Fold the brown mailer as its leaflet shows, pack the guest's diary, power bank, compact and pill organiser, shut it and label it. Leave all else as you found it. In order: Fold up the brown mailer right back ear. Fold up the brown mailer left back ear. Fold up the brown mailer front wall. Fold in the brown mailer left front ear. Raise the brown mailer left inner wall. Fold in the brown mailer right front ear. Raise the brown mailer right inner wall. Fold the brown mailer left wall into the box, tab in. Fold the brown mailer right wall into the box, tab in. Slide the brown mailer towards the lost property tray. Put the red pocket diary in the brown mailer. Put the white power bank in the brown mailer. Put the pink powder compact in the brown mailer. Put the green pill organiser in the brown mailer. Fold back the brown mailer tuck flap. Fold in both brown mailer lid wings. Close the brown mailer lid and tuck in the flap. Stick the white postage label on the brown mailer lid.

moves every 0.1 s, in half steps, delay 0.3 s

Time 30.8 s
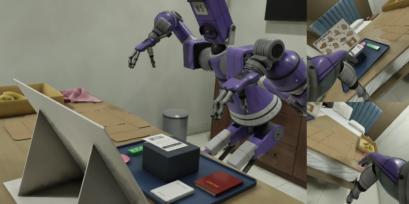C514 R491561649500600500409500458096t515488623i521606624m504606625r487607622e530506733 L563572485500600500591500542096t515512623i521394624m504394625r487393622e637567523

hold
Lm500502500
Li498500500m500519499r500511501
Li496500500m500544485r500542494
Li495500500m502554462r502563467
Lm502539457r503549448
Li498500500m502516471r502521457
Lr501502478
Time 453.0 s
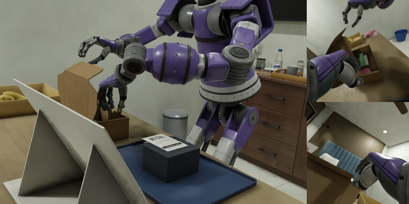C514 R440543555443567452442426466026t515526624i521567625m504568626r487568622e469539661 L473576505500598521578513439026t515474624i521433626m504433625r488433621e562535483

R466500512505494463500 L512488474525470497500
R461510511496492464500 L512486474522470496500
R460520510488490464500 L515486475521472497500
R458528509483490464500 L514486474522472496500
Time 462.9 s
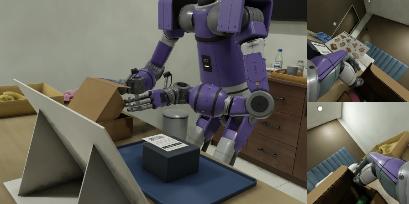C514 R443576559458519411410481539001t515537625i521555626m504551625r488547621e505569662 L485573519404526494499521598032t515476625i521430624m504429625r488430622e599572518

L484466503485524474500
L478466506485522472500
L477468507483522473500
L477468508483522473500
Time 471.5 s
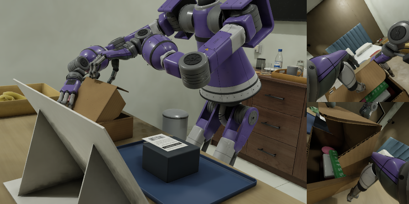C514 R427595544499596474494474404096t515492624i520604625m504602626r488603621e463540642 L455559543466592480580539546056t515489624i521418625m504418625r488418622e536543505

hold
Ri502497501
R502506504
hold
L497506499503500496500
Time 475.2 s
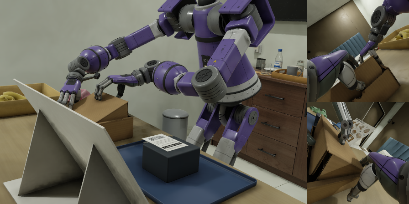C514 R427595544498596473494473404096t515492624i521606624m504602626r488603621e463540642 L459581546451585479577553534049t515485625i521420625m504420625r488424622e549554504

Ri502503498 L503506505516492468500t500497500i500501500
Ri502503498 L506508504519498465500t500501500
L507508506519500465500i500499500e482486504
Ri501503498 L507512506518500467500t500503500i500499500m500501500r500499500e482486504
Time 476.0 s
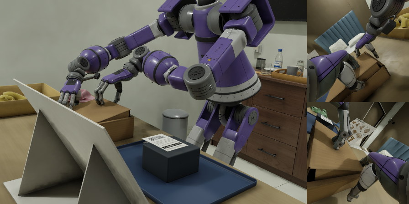C514 R428595544498596474494474404096t515492624i522606624m504602626r488603621e463540642 L461583548484598491585518549050t515484624i521420625m504418626r488424622e541553510

Ri501503498 Lt500504500
Ri501502498
Ri501502498 Lm500498500
Ri501502498
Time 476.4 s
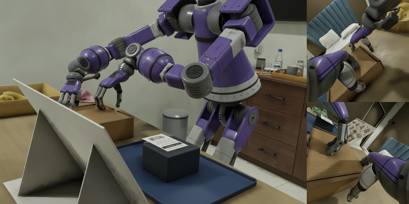C514 R428595544498596474494474404096t515492624i521607624m504602626r488603621e463540642 L462586550500600500587500549057t515488624i521417625m504416625r488420622e540552511

Ri500502498
Ri500503498
Ri500503498
Ri501503498
Ri501503498 Lm500498501
Ri501503498
Ri501503498
Ri501503498 L501498497t500504500i500497500m500495501r500495500
Ri501502498 L507474488500502500500t500509500i500491500m500489500r500488500
R500496500i500502498 L519450474500506500500t500514500i500487500m500482499r500484500
R493476499i500502498 L537450447499512503500t500516499i500484499m500483499r500483499
R488450497i500503498 L557470425500518504500t501513499i500488499m500490500r500486499e573482420
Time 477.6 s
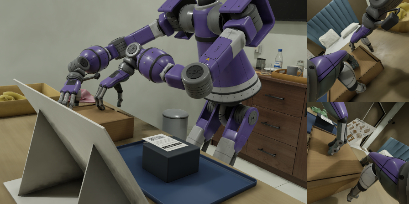C514 R428595544498596474494474404096t515492624i521606624m504602626r488603621e463540642 L463586549500600501587500549065t515492624i521414625m504412626r488416622e540552511

R493420494i500501500 L569484411500522504500i500493499e599480410
R508408489497498499500t500503500i500498500m500498499r500496500 L570486408500522504500t500503499e609474416
R534426473493494499500t500509501i500491501m500493500r500490500 L569488411500522504500m500501500e614468427
R559452457488490497500t500512500i500487501m500488500r500487500 L569486411499522503500e620458435
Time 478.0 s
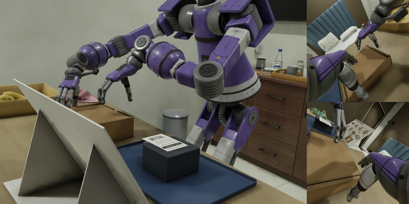C514 R426588543498597474494474404096t515492624i521605624m504602626r488603621e462538643 L472577537498600500591502541096t515510623i521395624m504393625r488395621e548549501

R579478441485486496500t500511500i500487500m500488500r500487500 L570488410499522503500e626448443
R583494437483486497500t500509500i500489500m500488500r500487500 L569488411502522504500
R586502438483486497500t500511500i500488500m500488500r500487500e507524472 L569488411502522504500
R588502437483486497500t500511500i500488500m500488500r500488500e507524468 L570486408500522504500
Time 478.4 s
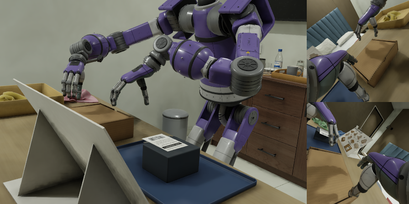C514 R435575537501595468499468405075t515502625i521593626m504592625r488591621e460534644 L486574519495600500597505525096t515512623i521395624m504394625r488393621e572543485

R585500436483486497500t500509500i500488500m500488500r500490500 L570488410500522504500
R583504437483486497500t500509500i500489500m500495500r500496500 L569488411502522504500
R585500436481486498500t500508500i500495500m500495500r500497500 L569488411502522504500
R584502439481486498500t500504500i500497500 L569486411500522504500
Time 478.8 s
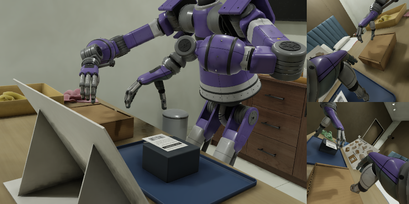C514 R453575523506590458508457410047t515515625i521578625m504577625r488575621e461538638 L500572500492600501599508509096t515512623i521395624m504394625r488393621e597529478

R584502439483486497500t500502500i500498500m500498500 L569488411500522504500
R585502436483486497500t501507498i500495499m500497499e523530445 L570486408500522504500
R587502435483486497500t500501500i500499500m500499500e528530443 L570488408500522504500
R585502436483486497500i500501500e535534442 L569486411500522504500
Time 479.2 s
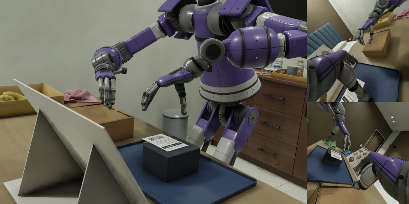C514 R470575510513584448515446417032t515523625i521570625m504570625r488570621e465545629 L514569482489599502599511494096t515512623i521395624m504394625r488393621e615514479

R583502437483486497500e543536440 L567486411500522504500
R579504439483486497500e549536440 L564488415500522504500
R567500449486488498500 L555490428500520504500
R553502462488492499500 L543492447502516504500
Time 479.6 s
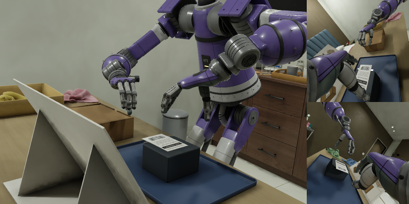C514 R489575496521577440522436426029t515524625i521568625m504569625r488570621e471552618 L529566463486599504597515479096t515512623i521395624m504394625r488393621e623505482

R528500480493496499500 L524494471
R510500493 L508498489
hold
R500502500
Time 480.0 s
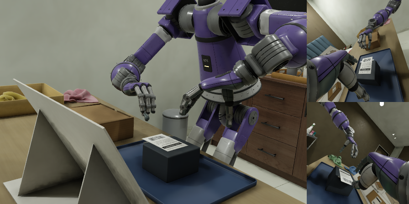C514 R502575486526571435527429434030t515524625i521569625m504569625r488570621e480558607 L539564449483598507593518467096t515512623i521395624m504394625r488393621e623506482

hold
hold
hold
hold
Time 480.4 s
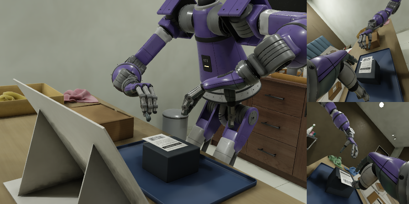C514 R502575486527570434527429435030t515524625i521569625m504569625r488570621e481559606 L540564449484598507593518467096t515512623i521395624m504394625r488393621e623506482

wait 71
R508522479
R515542457500502500500
R523550450
R518542454
R515536462500502500500
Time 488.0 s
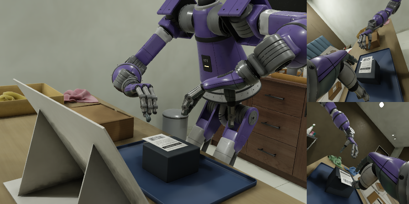C514 R502576485527570434526429435030t515524625i521569625m504569625r488570621e483560604 L540564449484598506593518467096t515512623i521395624m504394625r488393621e623506482

R511526471e522494467
R506516484
hold
hold
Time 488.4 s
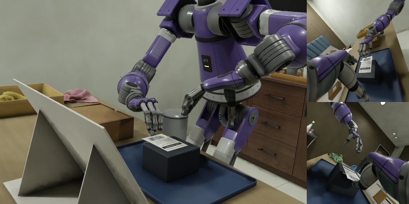C514 R506585475527570434526429435030t515524625i521569625m504569625r488570621e493562594 L540564449484598507593518467096t515512623i521395624m504394625r488393621e623506482

Rt500505500i500498500m500497500r500498500
Rt500507500i500495500m500495500r500496500
Rt500507500m500495500
Rt500506500i500495500m500495500r500496500
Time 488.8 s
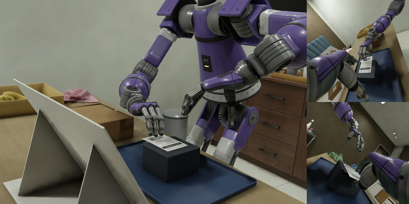C514 R507587473526570434525429434030t515524625i521569625m504569625r488570621e495561592 L540564449484598507593518467096t515512623i521395624m504394625r488393621e623506482

Rt500506500i500495500m500495500r500496500
Rt500506500i500495500m500495500r500496500
Rt500506500i500495500m500495500r500496500
Rt500506500i500495500m500495500r500496500
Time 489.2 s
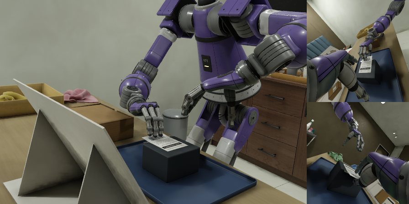C514 R507587473526570434525429434015t515533625i521563625m504563625r488565621e495561592 L540564449484598507593518467096t515512623i521395624m504394625r488393621e623506482

Ri500495500m500499500r500496500
Rt500501499i500494500r500496500
Rt500507498i500497499m500496498r500492500
Rt501513495i499494497m500494497
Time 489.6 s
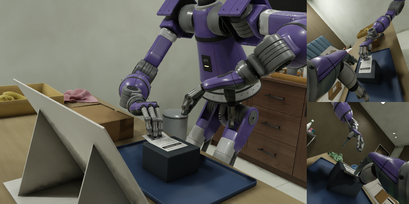C514 R507587473526570434525429434005t515538625i521557626m504559627r488560621e494561592 L540564449484598507593518467096t515512623i521395624m504394625r488393621e623506482

Rt502520492i499492495m500493497r500498499
Ri499492496r501495498
Rt502516494
Rr501495498
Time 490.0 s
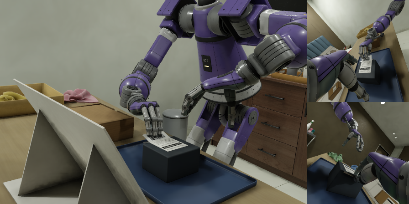C514 R507586473526570433526429435000t515541624i521555625m504557625r487557623e494561592 L540564449484598507593518467096t515512623i521395624m504394625r488393621e623506482

hold
hold
hold
hold
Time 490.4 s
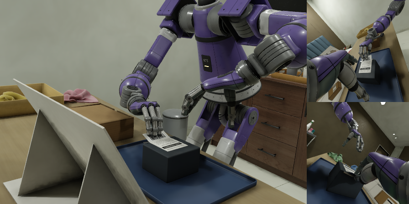C514 R507586473526570433526428435000t515543624i520554624m503558625r487557622e495561592 L540564449484598507593518467096t515512623i521395624m504394625r488393621e623506482

hold
hold
hold
hold
hold
hold
hold
Rt502514495r501494497
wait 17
R499506498e484490499
Re471482500
Re467478500
Re473478499
R498506501e475478498
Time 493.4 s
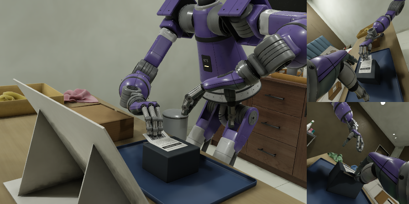C514 R507586473526570433526428435000t515543624i520554624m503557625r488557621e494561592 L540564449484598507593518467096t515512623i521395624m504394625r488393621e623506482

Ri500494498m501494498r500494497e477478498
R496502502
R494492505
R487478515
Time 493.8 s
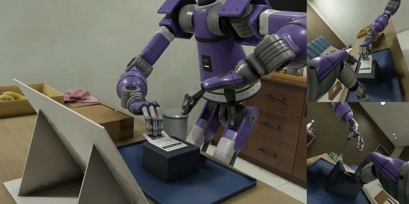C514 R507586473526570433526428435000t515543624i520554624m503557625r488557621e488556592 L540564449484598506593518467096t515512623i521395624m504394625r488393621e623506482

R477462526
R477456531501508502500t501512495i500492497r501498499
R482458528499518503500t501512495i499491496r500503502
R488460526497528504500
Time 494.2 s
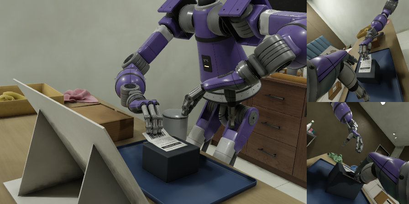C514 R506584474526570434526429435000t515544624i521555625m504556625r487554620e483554593 L540564449484598507593518467096t515512623i521395624m504394625r488393621e623506482

R487456528495534504500
R485454534495538504500
R483458534497538504500e467454513
R478464539498538505500
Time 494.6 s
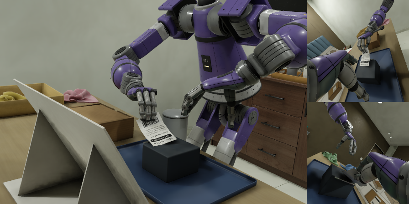C514 R502576480517570431519429432000t515544623i520555625m504555625r488554620e472546600 L540564449484598507593518467096t515512623i521395624m504394625r488393621e623506482

R470476545498538505500
R459486554496538506500 L484504512500502500500
R452496562496538506500e500528548 L460508532
R449500566496538506500 L435512555500504500500
